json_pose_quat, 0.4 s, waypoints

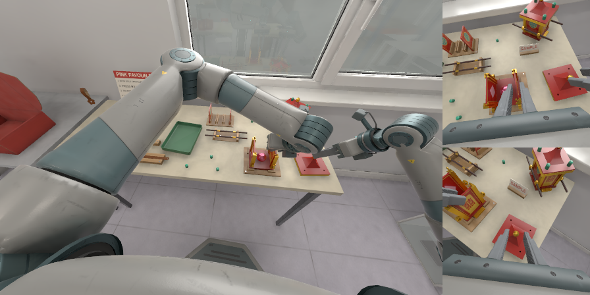R 553 -335 90, 40 23 -89, 49 -87 0, 40. L 535 -150 110, 53 1 -84, 4 -100 1, 20. Base. Camera 131 9 569, 63 10 -77, 15 -99 0
{"right": {"position": [0.553, -0.335, 0.090], "rotation": [0.060, -0.940, -0.247, -0.229], "gripper": 0.040}, "left": {"position": [0.535, -0.150, 0.110], "rotation": [0.002, -0.960, -0.018, -0.278], "gripper": 0.020}, "base": [0.000, 0.000, 0.000]}

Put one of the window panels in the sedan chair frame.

{"right": {"position": [0.553, -0.335, 0.091]}, "left": {"position": [0.570, -0.109, 0.165], "rotation": [0.007, -0.961, -0.017, -0.278], "gripper": 0.023}}
